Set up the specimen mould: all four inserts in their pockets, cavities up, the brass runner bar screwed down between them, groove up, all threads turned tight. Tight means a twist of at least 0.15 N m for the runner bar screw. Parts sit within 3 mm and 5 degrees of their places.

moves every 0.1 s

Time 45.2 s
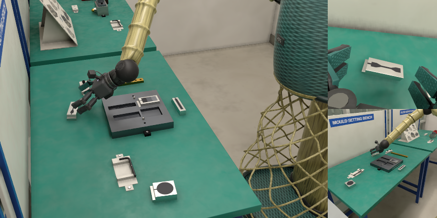C534 R413696554417556501501500600112e501591639

R477499512500495500500
R484499509
R492499504
R497499501500499501500
hold
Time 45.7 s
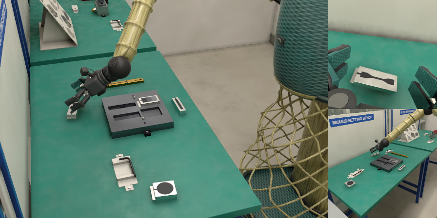C534 R407695557417556498497500600112e501592643

hold
R500500500
hold
hold
R499503500
R497507500
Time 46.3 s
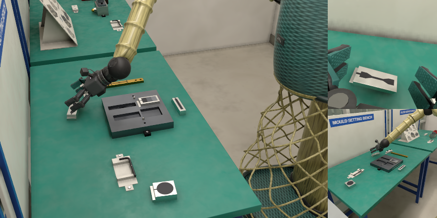C534 R407696557417556498497500600112e501593643

R495513499
R495516499499501500500
R496514499
R497509500500500500500
R499504500
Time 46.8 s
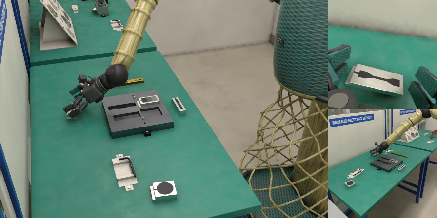C534 R404703557417556498498500600112e500599641

hold
hold
R500499500500500500460
R500500500500500500460
R500500500500500500460
R500500500500500500460
